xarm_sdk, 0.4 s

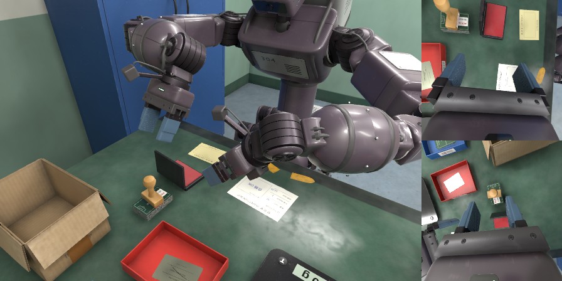R 871 -4 199, 57 -6 -82, -9 -100 1, 52. L 803 134 123, -5 -69 -73, -99 10 -3, 94. Camera 1203 403 512, -66 -51 -56, -60 80 -2
right.set_servo_cartesian([871.5, -3.9, 199.2, 179.4, -35.2, -4.8])
right.set_gripper_position(466)
left.set_servo_cartesian([803.3, 134.1, 122.6, -177.6, -43.4, -97.6])
left.set_gripper_position(849)

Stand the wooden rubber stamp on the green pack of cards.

finish()
